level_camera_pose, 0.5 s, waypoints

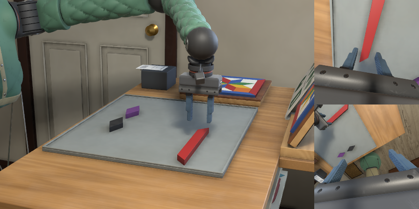R -166 60 1196, 0 100 0, -63 0 -77, 110. L 119 430 1283, 0 100 0, -94 0 34, 45. Camera 508, 0 29 96, 100 0 0
R459515549500600500437500423110 L530607571500600500406500534045

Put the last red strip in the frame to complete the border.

L525614557
